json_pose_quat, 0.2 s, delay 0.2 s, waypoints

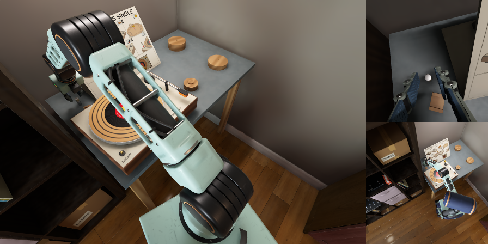R 743 257 867, 46 18 -87, 37 -93 0, 36. Base. Head -29 53. Camera -16 99 1441, 52 -29 -80, -49 -87 0
{"arm": {"position": [0.743, 0.257, 0.867], "rotation": [0.048, -0.949, -0.181, -0.252], "gripper": 0.036}, "base": [0.000, 0.000, 0.000], "head": [-0.512, 0.929]}

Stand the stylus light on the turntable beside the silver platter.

{"arm": {"position": [0.743, 0.257, 0.864], "rotation": [0.050, -0.949, -0.181, -0.253]}, "base": [0.000, -0.001, 0.000]}
